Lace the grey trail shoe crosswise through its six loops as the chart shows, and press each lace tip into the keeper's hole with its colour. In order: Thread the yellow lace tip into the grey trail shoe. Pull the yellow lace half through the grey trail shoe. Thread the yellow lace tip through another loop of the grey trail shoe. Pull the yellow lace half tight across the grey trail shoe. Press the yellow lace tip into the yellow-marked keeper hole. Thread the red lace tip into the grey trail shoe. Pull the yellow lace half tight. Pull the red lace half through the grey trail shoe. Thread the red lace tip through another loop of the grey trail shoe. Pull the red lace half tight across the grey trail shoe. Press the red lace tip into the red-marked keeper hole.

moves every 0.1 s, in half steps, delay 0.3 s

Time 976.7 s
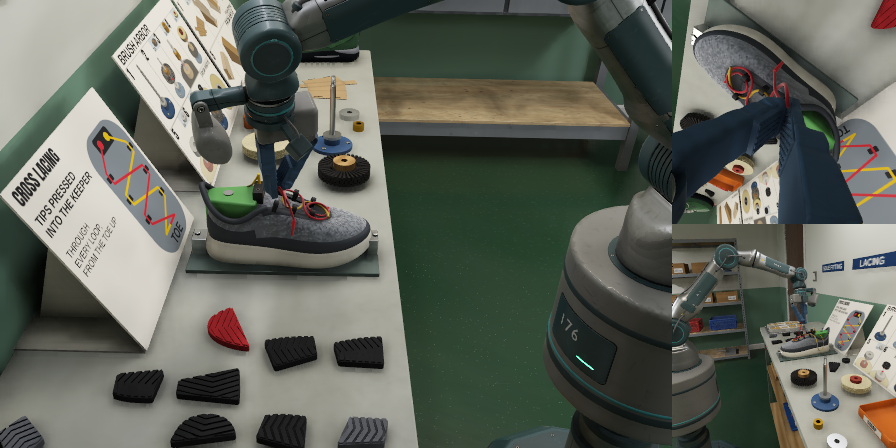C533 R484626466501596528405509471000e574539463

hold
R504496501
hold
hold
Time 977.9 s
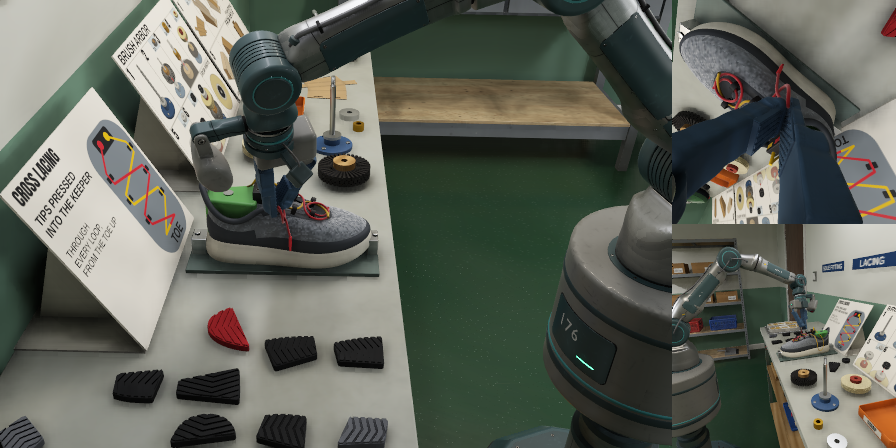C533 R483634465500594534406512468000e571541461

hold
hold
hold
hold
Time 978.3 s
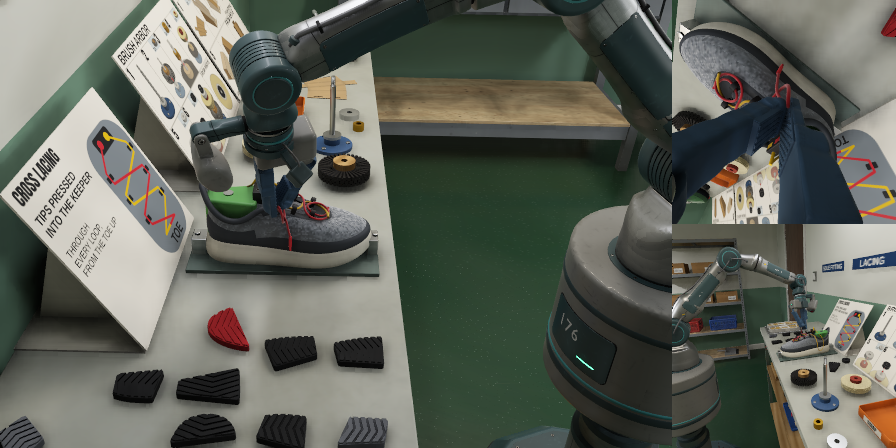C533 R483634465500594534406512468000e571541461

R503498499502500501514
R503498499502500501511
hold
hold
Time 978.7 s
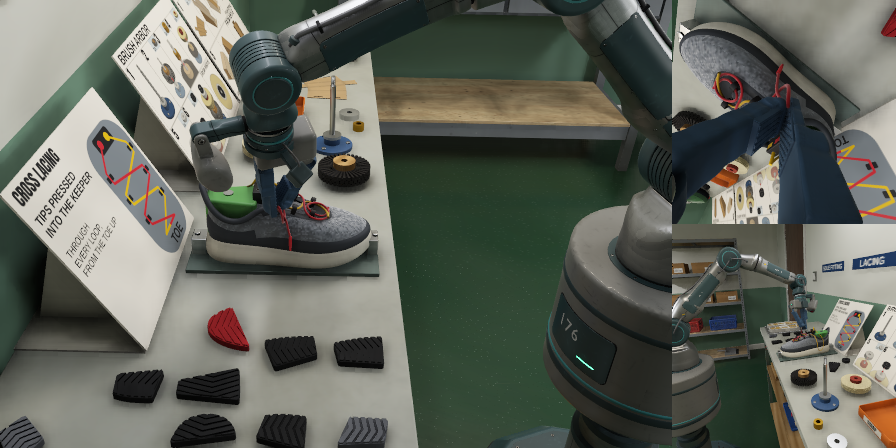C533 R483634465500594534406512468000e571541461

hold
hold
hold
R501482496
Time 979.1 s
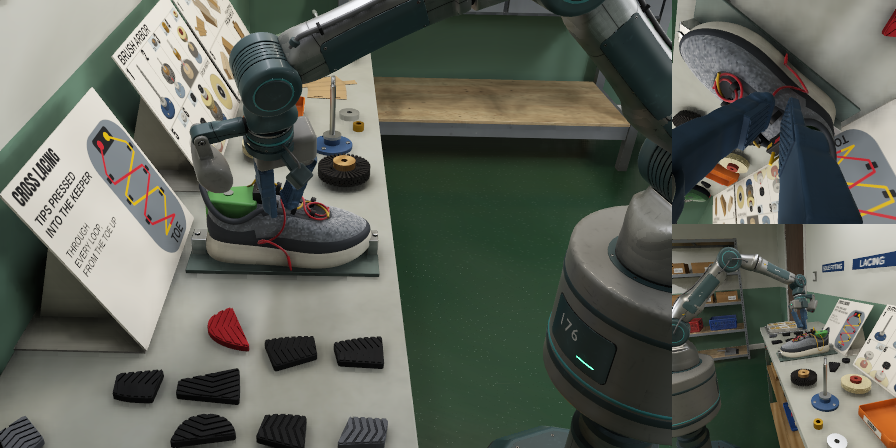C533 R483634465500594535406512468011e571541460

R500460489
R507454494507502509500
R515468510520506521500
R525482524530512528500
